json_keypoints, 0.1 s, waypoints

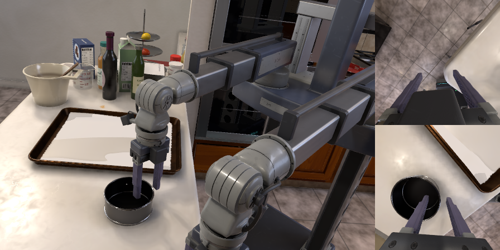R 693 -102 38, 0 0 -100, -100 8 0, 46. L 793 169 38, 0 0 -100, 0 -100 0, 80. Camera 1099 325 531, -69 -56 -47, -68 73 12
{"right": {"points": [693.0, -102.2, 158.2, 725.5, -105.0, 38.1, 660.1, -99.7, 38.2]}, "left": {"points": [793.2, 168.9, 158.1, 793.1, 119.0, 38.0, 793.1, 219.0, 38.1]}}

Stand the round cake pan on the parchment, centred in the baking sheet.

{"right": {"points": [693.4, -102.4, 157.9, 705.5, -103.0, 37.8, 680.0, -100.6, 37.9]}, "left": {"points": [793.9, 169.1, 158.7, 793.8, 119.2, 38.6, 793.8, 219.2, 38.7]}}
